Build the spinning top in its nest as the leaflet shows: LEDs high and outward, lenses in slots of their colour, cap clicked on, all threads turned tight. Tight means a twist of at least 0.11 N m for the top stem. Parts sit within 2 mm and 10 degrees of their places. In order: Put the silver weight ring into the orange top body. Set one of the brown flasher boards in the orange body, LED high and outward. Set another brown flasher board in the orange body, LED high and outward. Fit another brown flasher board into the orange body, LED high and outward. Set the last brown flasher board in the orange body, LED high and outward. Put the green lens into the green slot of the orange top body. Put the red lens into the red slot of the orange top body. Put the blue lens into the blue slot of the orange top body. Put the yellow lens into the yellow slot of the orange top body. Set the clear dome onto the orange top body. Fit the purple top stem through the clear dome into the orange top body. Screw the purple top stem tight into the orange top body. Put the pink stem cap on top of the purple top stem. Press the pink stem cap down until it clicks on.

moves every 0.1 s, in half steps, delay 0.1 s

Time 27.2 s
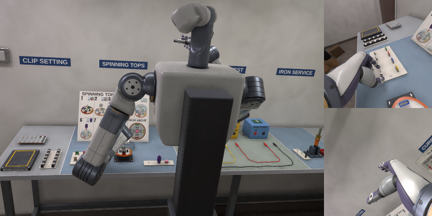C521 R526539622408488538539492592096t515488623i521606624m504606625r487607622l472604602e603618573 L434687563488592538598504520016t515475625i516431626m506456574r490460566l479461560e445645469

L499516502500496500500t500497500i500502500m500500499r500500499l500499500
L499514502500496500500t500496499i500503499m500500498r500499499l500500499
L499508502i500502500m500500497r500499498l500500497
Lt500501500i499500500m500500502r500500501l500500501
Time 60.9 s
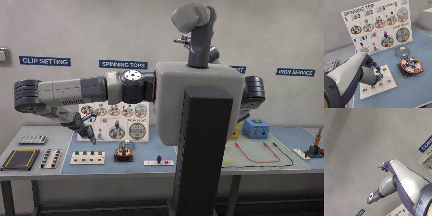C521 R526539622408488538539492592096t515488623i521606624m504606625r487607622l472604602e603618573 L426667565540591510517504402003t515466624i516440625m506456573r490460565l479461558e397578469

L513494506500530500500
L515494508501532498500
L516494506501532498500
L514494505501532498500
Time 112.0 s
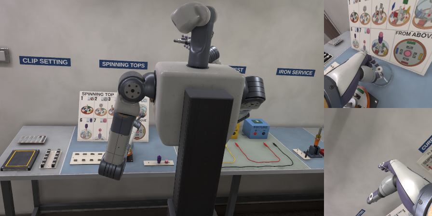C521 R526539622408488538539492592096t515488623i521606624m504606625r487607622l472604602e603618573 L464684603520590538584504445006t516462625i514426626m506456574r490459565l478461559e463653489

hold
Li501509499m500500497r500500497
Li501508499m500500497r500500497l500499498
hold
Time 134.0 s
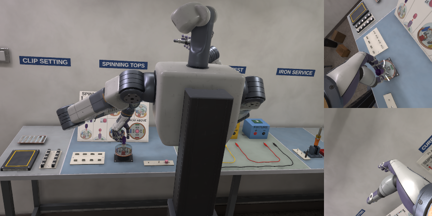C521 R526539622408488538539492592096t515488623i521606624m504606625r487607622l472604602e603618573 L463666576534593509591465523020t515471624i524437626m506436626r490459566l479461560e414616518

Lt500500499i499502499m500501499
Lt501489497i499507498m500505498r500500499l500500499
Lt502479493i498511496m499509495r500500497l501500497
hold
L500500500500504500500i498510497m500511496r499500497l501500497
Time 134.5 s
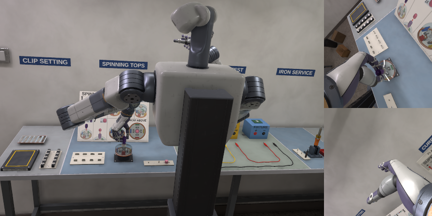C521 R526539622408488538539492592096t515488623i521606624m504606625r487607622l472604602e603618573 L463666576534594509591465523016t515469624i524439626m506437625r491459564l479461558e414616518

L502500501498522499500i499510497r499500497l500500497
L502502501500544497500t501480493i499511496m500512495
L502504504501574498500t502477491i498513495m499513494r500499497l500499498
L503504505501598498500t502474490i497513495m499514493l501499498
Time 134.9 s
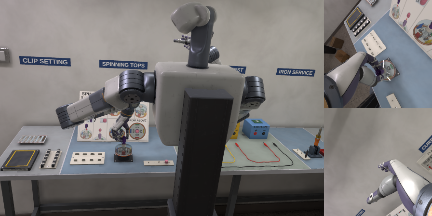C521 R526539622408488538539492592096t515488623i521606624m504606625r487607622l472604602e603618573 L463666576535594503593465509015t516469624i524440625m507437625r490460561l479461555e413614518

L505504504500614500500t502473490r500499497l500499498e471458488
L505504504498614499500m500514494l500499498
L506504502498614499500t502473489r500499498
L506504502500614497500
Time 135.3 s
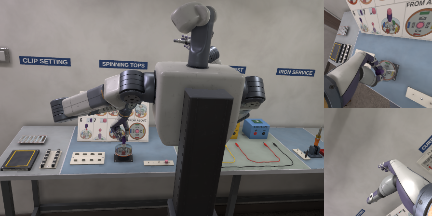C521 R526539622408488538539492592096t515488623i521606624m504606625r487607622l472604602e603618573 L463667577528594478575465443015t516469624i524440625m506438625r490458557l479460552e407607516

L507504501500616497500r500499499l500499499
L507504498498616499500
L505504497498616499500e487470499
L505504497498614499500
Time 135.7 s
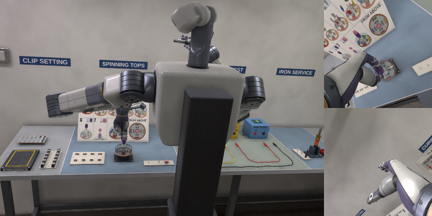C521 R526539622408488538539492592096t515488623i521606624m504606625r487607622l472604602e603618573 L463667577503594465510465407015t516469624i524440625m506437625r490457556l478458551e404601514

L504504495498612499500
L504504493498614499500
L502504494497616500500
L501504493497614500500
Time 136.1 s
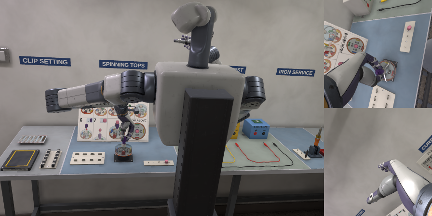C521 R527539622408488538539492592096t515488623i521606624m504606625r487607622l472604602e603618573 L463667576476594474439465429015t516469624i524440625m506437625r490457556l478458551e403597515

L499504492497614500500
L498504493497614500500
L498504493496614502500
L495504493497616503500e514494536
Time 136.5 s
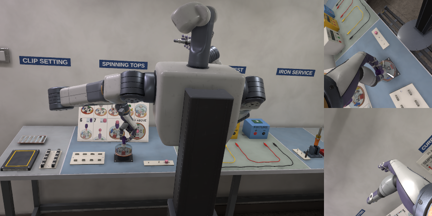C521 R527539622408488538539492592096t515488623i521606624m504606625r487607622l472604602e603618573 L464667576465594499407465495015t516469624i524440625m506438625r490457556l478458551e404597520

L494504495499616502500t501474490
L493504496499614502500
L493504496499614502500
L491504498500614503500
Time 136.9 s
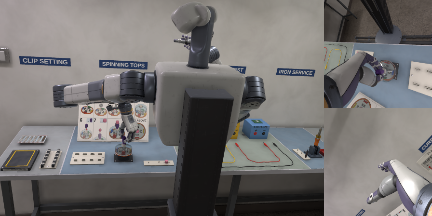C521 R527539622408488538539492592096t515488623i521606624m504606625r487607622l472604602e603618573 L463667576475593526433464565015t516469624i524440625m506438625r490457556l478458551e407596526

L492504501500614503500
L493504502500614503500
L493504505500614503500e507486519
L493504505500610503500
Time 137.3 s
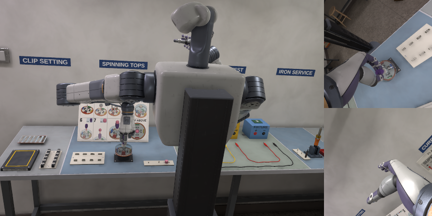C521 R526539622408488538539492592096t515488623i521606624m504606625r487607622l472604602e603618573 L463667576502593536501464593015t516469624i524440625m506438625r490457556l478458551e409595530

L496504505500590503500
L499504504502566501500
L500504503502536501500t500473489i498512496
hold
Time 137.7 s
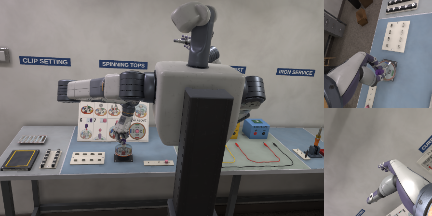C521 R526539622408488538539492592096t515488623i521606624m504606625r487607622l472604602e603618573 L463667576522594528557465574015t516469624i524440625m506438625r490457556l478458551e409593532

hold
Lt500479492i498509497m499511495
Lt500493498i499503499m500504499
Lt500501500i500499500m500499500
Lt500503500i500496500m501497500
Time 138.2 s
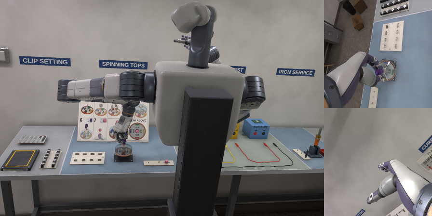C521 R526539622408488538539492592096t515488623i521606624m504606625r487607622l472604602e603618573 L463667576523594526562465570015t515469624i525440625m506438625r490457556l478458551e409592532

Lt500505500i500495500m500494500
Lt500505500i500492500m500494500r500501502l500502504
L500500500t500503500i499493500m500497500r500502506l500501503
Li499497500r500500505l501502505
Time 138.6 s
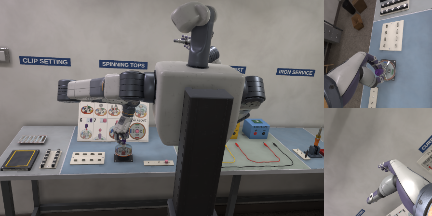C521 R526539622408488538539492592096t515488623i521606624m504606625r487607622l472604602e603618573 L463667576523593527562465570026t515474624i525434625m506432625r490458557l478459552e409593532

L500498500500496500500i499500500r500501503l501500503
L500498500500478500500r500500502l500500503
L501496498500456500500r500500502l500500502
L504496498500426500500r500500502
